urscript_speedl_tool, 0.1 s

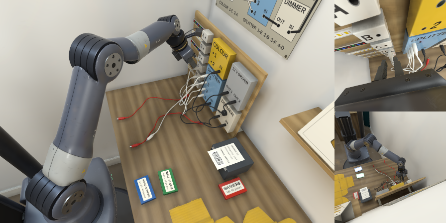R 124 508 723, 50 84 22, 40 0 -91, 20. Base. Camera 719, 2 76 65, 100 -2 0

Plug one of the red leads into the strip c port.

speedl(in_tool([-0.102, -0.014, -0.130, 0.65, -0.36, -1.17]), a=5)
rq_move(208)
set_base([0.000, 0.000, 0.00])
